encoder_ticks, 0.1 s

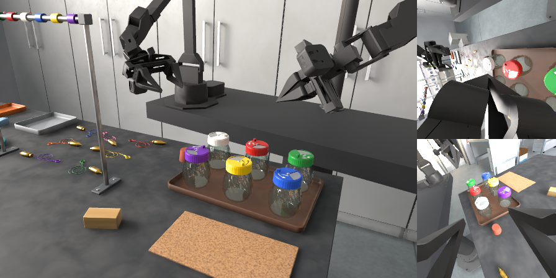R joints 5 2 123 72 64 64, 402 -266 184, 13 87 -48, 99 -16 -3, 66. L joints 45 15 98 55 38 -6, 364 22 194, 6 -78 -62, 27 61 -74, 0. Camera 971 263 363, -75 -53 -39, -58 81 2
2104,2076,3449,2870,2771,2773,66,2559,2213,3161,2678,2481,1984,0

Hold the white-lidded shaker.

2214,2143,3368,2833,2704,2820,66,2598,2307,3007,2487,2510,1948,0
